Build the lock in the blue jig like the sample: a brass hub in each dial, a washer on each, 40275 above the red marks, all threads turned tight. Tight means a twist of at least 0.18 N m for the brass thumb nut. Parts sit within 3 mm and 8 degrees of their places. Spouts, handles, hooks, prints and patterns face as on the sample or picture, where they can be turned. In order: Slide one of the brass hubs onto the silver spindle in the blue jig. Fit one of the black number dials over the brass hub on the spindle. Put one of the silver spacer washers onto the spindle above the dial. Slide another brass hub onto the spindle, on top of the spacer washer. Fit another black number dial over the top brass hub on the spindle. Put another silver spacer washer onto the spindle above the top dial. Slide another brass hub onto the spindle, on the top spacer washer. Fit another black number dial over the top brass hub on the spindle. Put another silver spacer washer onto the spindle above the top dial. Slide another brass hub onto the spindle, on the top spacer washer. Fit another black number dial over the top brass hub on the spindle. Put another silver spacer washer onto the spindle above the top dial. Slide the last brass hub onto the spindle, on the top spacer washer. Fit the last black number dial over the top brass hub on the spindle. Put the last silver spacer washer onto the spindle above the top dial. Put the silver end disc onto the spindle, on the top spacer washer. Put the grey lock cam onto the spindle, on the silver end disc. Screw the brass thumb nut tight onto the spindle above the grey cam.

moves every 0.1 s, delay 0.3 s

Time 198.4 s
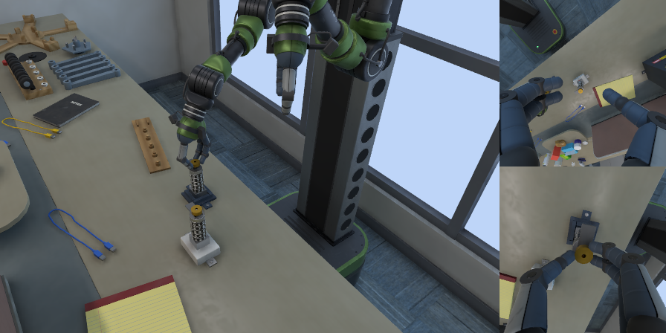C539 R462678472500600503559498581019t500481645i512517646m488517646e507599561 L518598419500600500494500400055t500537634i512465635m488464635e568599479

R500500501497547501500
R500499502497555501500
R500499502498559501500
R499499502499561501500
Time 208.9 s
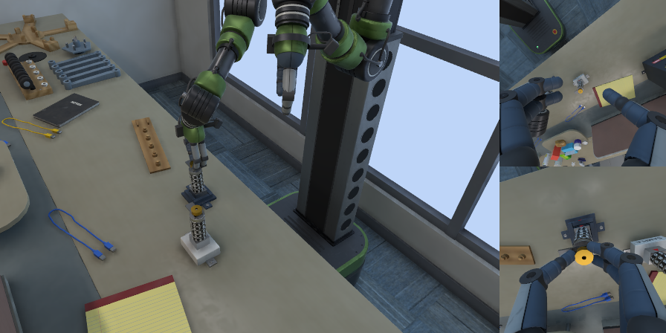C539 R462678473499600499533500406018t500482645i512515646m488520646e496585530 L518598419500600500494500400055t500537634i512465635m488464635e568599479

R501499503500560499500
R501499502500560499500
R501499502500561499500
R501499501500561499500
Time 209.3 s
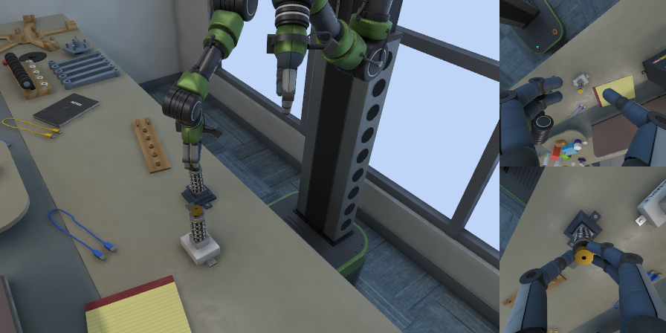C539 R462678473499600500470499405018t500481645i512515646m488519646e490580525 L518598419500600500494500400055t500537634i512465635m488464635e568599479

R501499501500560499500
R501499501499560499500
R501499501499560499500
R501499501499560499500
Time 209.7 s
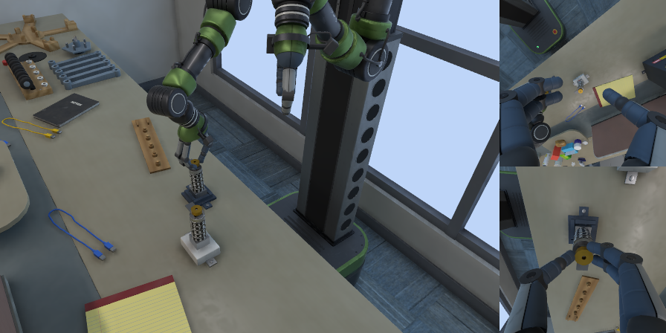C539 R462678473499600501418499442018t500481645i512515646m488519646e487581529 L518598419500600500494500400055t500537634i512465635m488464635e568599479

R501499501499560499500
R501499501499560499500
R501499501499561500500
R501499501498561500500
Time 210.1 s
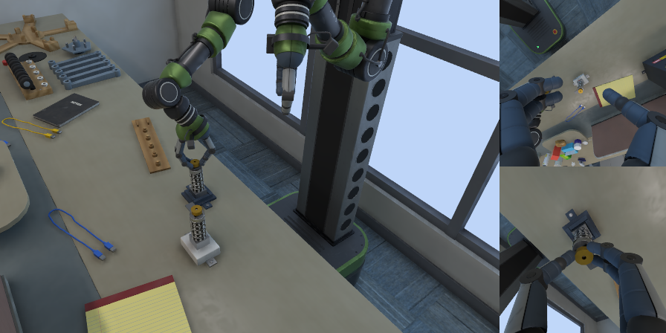C539 R462678472499600501400499502018t500481645i512515646m488519646e489588539 L518598419500600500494500400055t500537634i512465635m488464635e568599479

R501499501498561500500
R501499501498560500500
R501499500498560500500
R501499500499560500500
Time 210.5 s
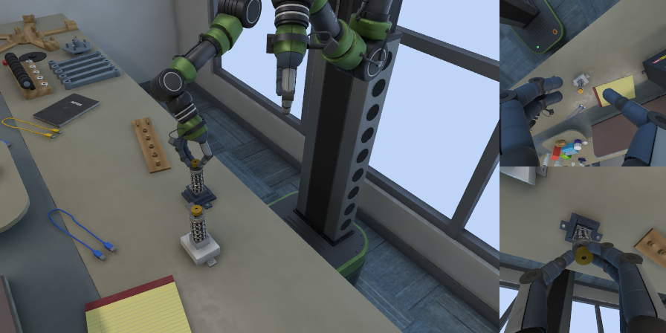C539 R462678472499600501422498562018t500481645i512515646m488519646e495594550 L518598419500600500494500400055t500537634i512465635m488464635e568599479

R500499500498559500500
R500499500498555500500
R500499500498546501500
R500498500498535501500
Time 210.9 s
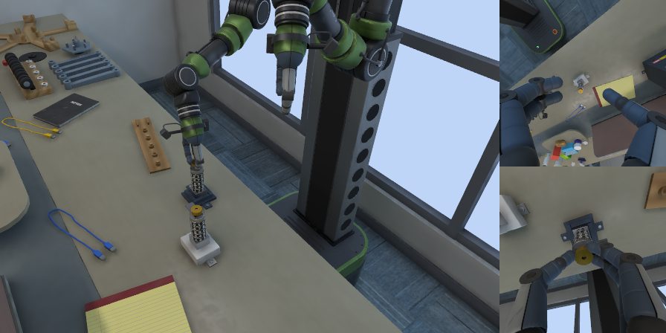C539 R462678472500600502475498597018t500481645i512515646m488519646e502598559 L518598419500600500494500400055t500537634i512465635m488464635e568599479

R501498500498521501500
R501498500499511501500
R501499500
hold
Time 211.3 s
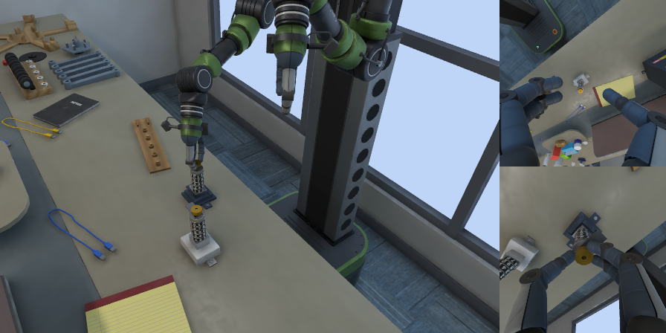C539 R462678472500600500517500598018t500481645i512515646m488519646e506599562 L518598419500600500494500400055t500537634i512465635m488464635e568599479

hold
hold
R501498501500490500500t500505499i500498499m500493498
R501497501500479500500t500502500i500499500m500498500
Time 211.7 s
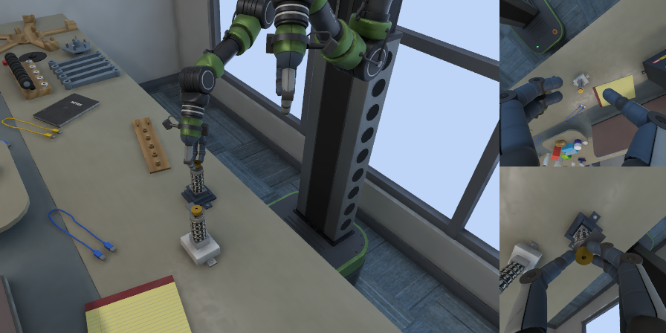C539 R462678472499600500521500598018t500481645i512515646m488519646e506599563 L518598419500600500494500400055t500537634i512465635m488464635e568599479

R501496501500465500500t500499500i500501500m500501500
R501496501500453500500t500498500i500502500m500502500
R501497501500445499500t500497500i500503500m500504500
R502498500500439499500i500503500
R502498500499437499500t500499499m500501500
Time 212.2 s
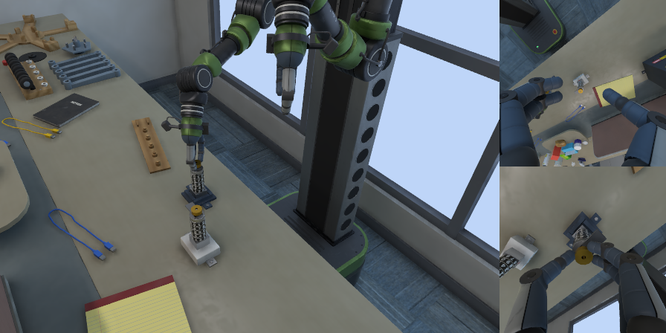C539 R462677472499600501498499600021t500480645i512515646m488520647e504598561 L518598419500600500494500400055t500537634i512465635m488464635e568599479

R502498500499436499500t500500499
R501498501499436499500
R501498501500435499500
R501499502500435499500
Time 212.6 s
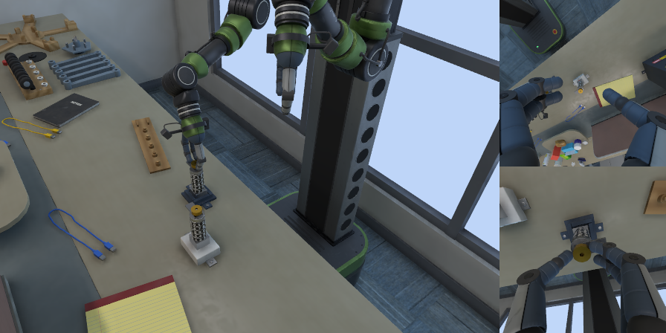C539 R462677472499600501438499579027t500477645i512518646m488523647e498596553 L518598419500600500494500400055t500537634i512465635m488464635e568599479

R501498501500435499500
R501498501500436499500i500503500
R501498502501436499500
R501498502501436499500i500503500
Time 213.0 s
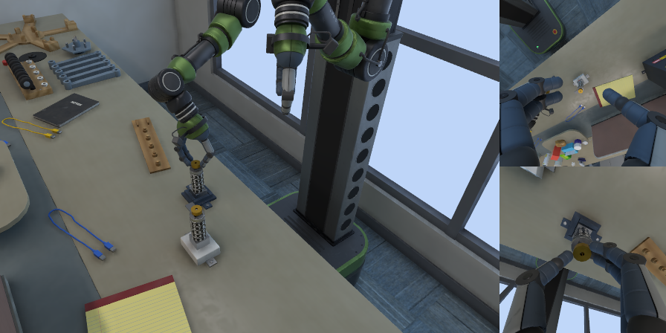C539 R462677473499600500402499520027t500477645i512519646m488523647e490590542 L518598419500600500494500400055t500537634i512465635m488464635e568599479

R501498502501436499500t500500501i500502500
R501498502501436500500
R501498502501436500500t500499501i500501500
R501499502501436500500
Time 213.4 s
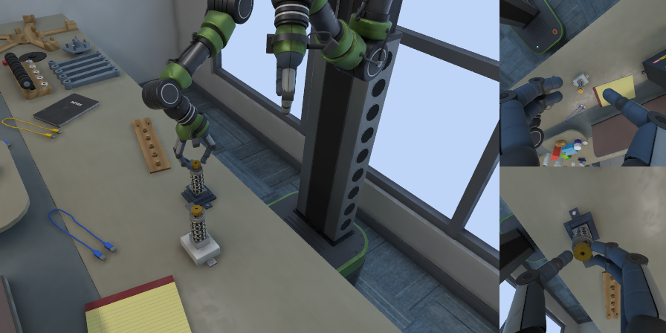C539 R462677473499600500412499453028t500477645i512521646m488523647e487583530 L518598419500600500494500400055t500537634i512465635m488464635e568599479

R500499502501436500500
R500499502501435500500
R500499502501435500500
R500499502501436500500
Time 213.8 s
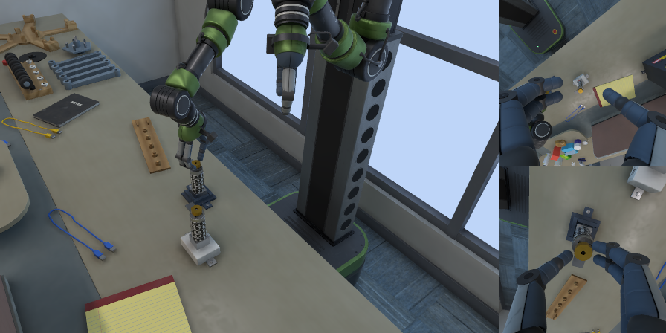C539 R462677473499600500463499407029t500476646i512522646m488523647e490580525 L518598419500600500494500400055t500537634i512465635m488464635e568599479

R500498502501436500500
R500498501500436500500
R500499502500436501500
R500499501500436501500
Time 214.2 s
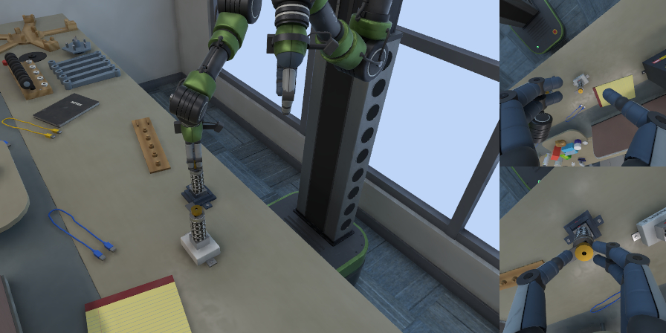C539 R462677473500600500531500405029t500476646i512523646m488523647e497585531 L518598419500600500494500400055t500537634i512465635m488464635e568599479

R500499502500436501500
R500499501500435501500
R500499501500435501500
R500499501500435501500
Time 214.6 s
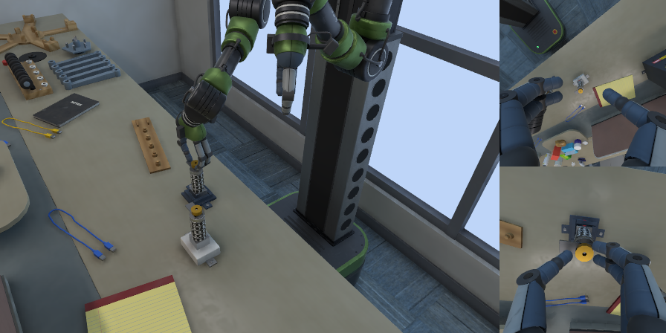C539 R462677473501600500585499447029t500476646i512523646m488523647e503593542 L518598419500600500494500400055t500537634i512465635m488464635e568599479

R500499501500436501500
R500500501499439501500
R500501501499444501500
R499501500499454501500
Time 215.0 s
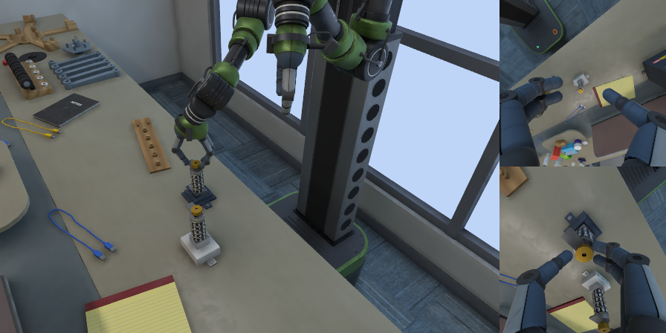C539 R462677472501600501599499515029t500476646i512523646m488523647e506597555 L518598419500600500494500400055t500537634i512465635m488464635e568599479

R499501500499466501500
R499500500499479501500
hold
hold
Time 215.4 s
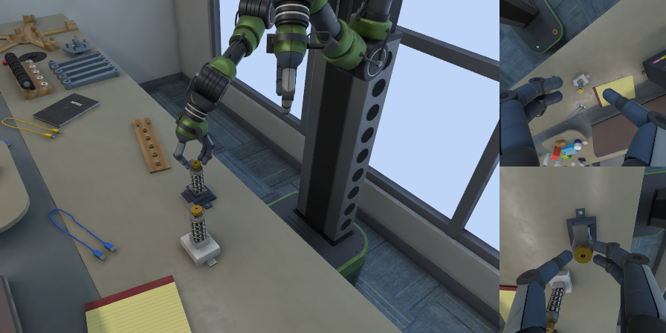C539 R462678472500600501574499567029t500476646i512523646m488523647e507599561 L518598419500600500494500400055t500537634i512465635m488464635e568599479

hold
hold
hold
R501500501500502500500t500504500i500496500m500495500
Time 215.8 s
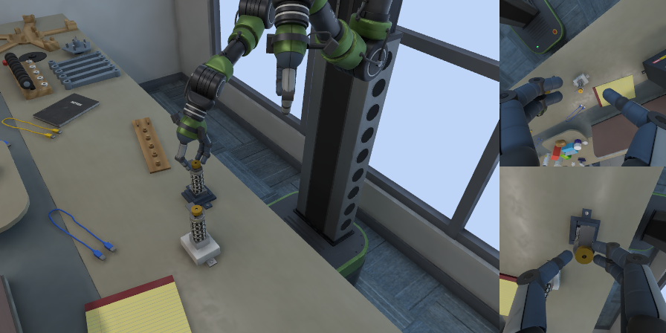C539 R462678472499600500565500576029t500476646i512523646m488523647e507599562 L518598419500600500494500400055t500537634i512465635m488464635e568599479

R501500501500503500500t500505500
R501500501500504500500t500505500i500496500m500494500
R500499501500505500500t500505500i500495500m500499500
R500499501500512500500t500500499
R500499501500522500500i500495500m500500499
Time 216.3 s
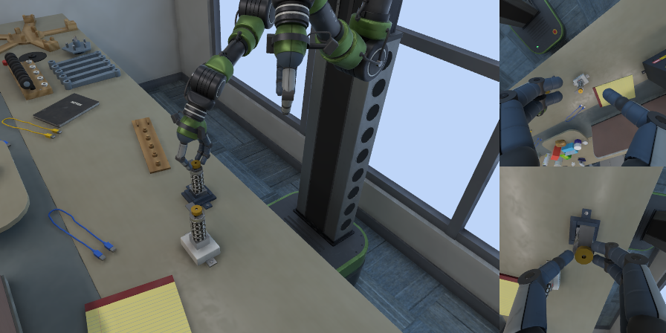C539 R462678472500600500566500575023t500479646i512520646m488520647e507599562 L518598419500600500494500400055t500537634i512465635m488464635e568599479

R500500501500535500500t500504499i500499500m500495499
R500499501500546500500t500508498i500498499m500493498
R500499501500554501500t500509498
R500499501500558501500i500497499m500493498
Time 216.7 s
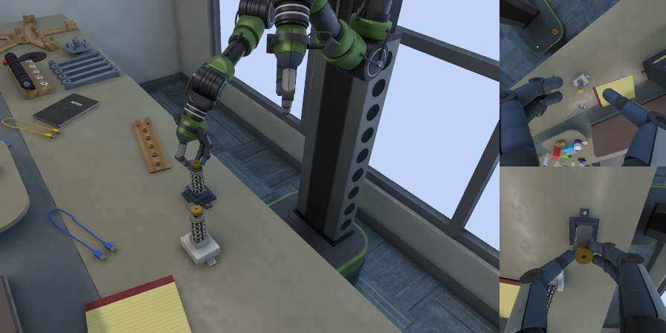C539 R462678473500600501576500564021t500479645i512516647m488520647e507598560 L518598419500600500494500400055t500537634i512465635m488464635e568599479

R500499501500559501500t500508498i500496499m500492498
R500499501500560501500t500509497i500495498m500491497
R500499501500560501500
R500499501500560501500
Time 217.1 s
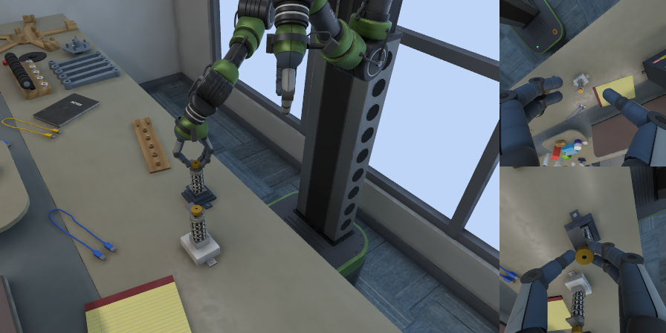C539 R462678473501600501599499513019t500482645i512516646m488520647e506596552 L518598419500600500494500400055t500537634i512465635m488464635e568599479

R500499501500560501500
R501499501500560500500
R501499502501560500500
R501499502501560499500
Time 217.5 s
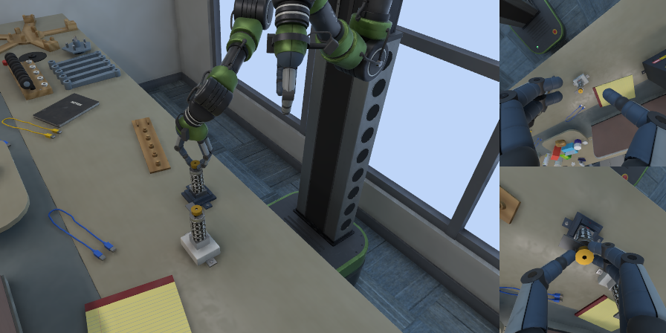C539 R462678473500600499587500451019t500482645i512516646m488520647e502591540 L518598419500600500494500400055t500537634i512465635m488464635e568599479

R501499502501560499500
R501499503500560499500
R501499503500560499500
R501499503500560499500
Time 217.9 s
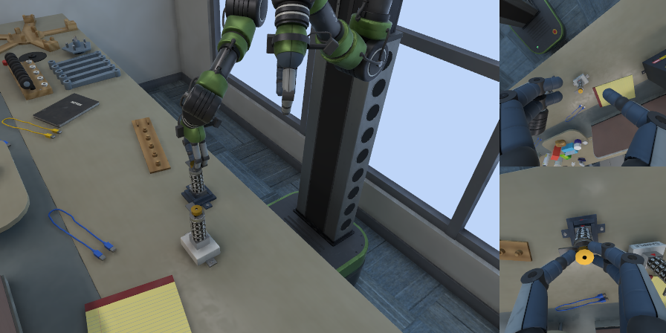C539 R462678473499600499540500408019t500482645i512516646m488520647e496584529 L518598419500600500494500400055t500537634i512465635m488464635e568599479

R501499502500560499500
R501499502500560499500
R501499501500560499500
R501499501499560499500
